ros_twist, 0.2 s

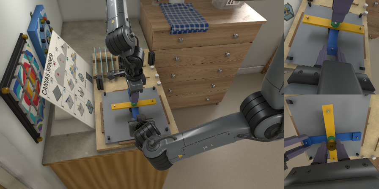R 277 -40 937, 0 -1 -100, 9 -100 1, 28. L 275 54 889, 0 -74 -68, -100 0 0, 27. Base. Camera 373 506 1572, -16 -65 -74, -98 19 4

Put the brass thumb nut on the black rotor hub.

right_twist: {linear: {x: -0.001, y: 0.003, z: -0.033}, angular: {x: 0.00, y: 0.00, z: 0.00}}
right_gripper: {position: 0.000}
left_twist: {linear: {x: 0.000, y: 0.000, z: 0.000}, angular: {x: 0.00, y: 0.00, z: 0.00}}
left_gripper: {position: 0.000}
cmd_vel: {linear: {x: 0.000, y: 0.000}, angular: {z: 0.00}}
